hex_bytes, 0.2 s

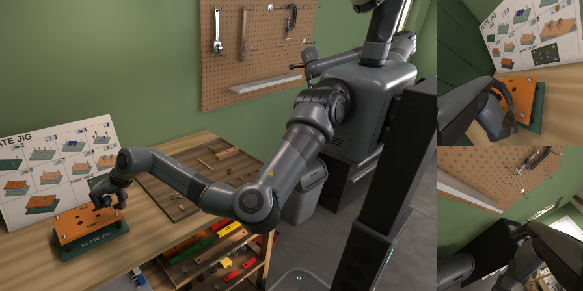R 485 390 1393, 30 93 21, 27 -29 92, 96, tips 17 -13 122, 29 106 123, 6 107 125, -18 107 121. L -324 583 636, -1 100 -1, 99 0 -13, 4, tips 17 -31 108, 25 -59 109, 6 -44 66, -13 -41 58. Base. Camera 687, 1 49 87, 100 -1 0

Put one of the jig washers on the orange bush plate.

8008008008008008000008008008008008008008008008008008008007BA7E7846800800800FFF800800800800800800800800800800800800800800800
